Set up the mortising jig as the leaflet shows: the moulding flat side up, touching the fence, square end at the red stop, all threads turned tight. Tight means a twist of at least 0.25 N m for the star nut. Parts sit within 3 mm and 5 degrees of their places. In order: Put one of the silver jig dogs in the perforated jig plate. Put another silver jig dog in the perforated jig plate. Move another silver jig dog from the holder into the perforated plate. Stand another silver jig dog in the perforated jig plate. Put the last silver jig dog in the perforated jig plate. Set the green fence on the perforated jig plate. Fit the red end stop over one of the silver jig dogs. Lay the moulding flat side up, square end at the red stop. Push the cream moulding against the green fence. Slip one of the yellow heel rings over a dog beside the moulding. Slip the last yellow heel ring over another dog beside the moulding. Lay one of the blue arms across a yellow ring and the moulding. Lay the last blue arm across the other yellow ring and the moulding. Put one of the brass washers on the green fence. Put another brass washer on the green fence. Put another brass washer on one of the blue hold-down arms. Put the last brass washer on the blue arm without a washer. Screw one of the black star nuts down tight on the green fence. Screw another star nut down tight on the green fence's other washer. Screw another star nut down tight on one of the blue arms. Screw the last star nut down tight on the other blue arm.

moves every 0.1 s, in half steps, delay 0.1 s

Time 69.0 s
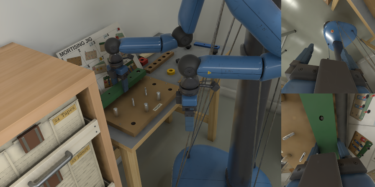C536 R456688522500600500421500561056e534633537 L528672437500600500515500599094e607609426

R500508500
R500508500
R502506499
R502508499
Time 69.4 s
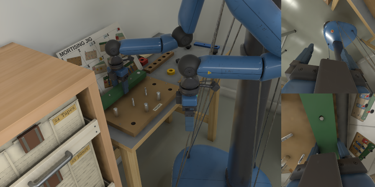C536 R456691522500600500421500561056e534633537 L528672437500600500515500599094e607609426

R500508500
R500510500500500500510
R500506500
hold
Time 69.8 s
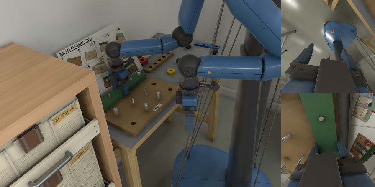C536 R456693522500600500421500561056e534633537 L528672437500600500515500599094e607609426

hold
R500502500
hold
hold
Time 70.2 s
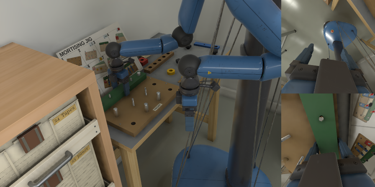C536 R456693522500600500421500561066e534633537 L528672437500600500515500599094e607609426

hold
hold
R501488502
R501476502
R500468500
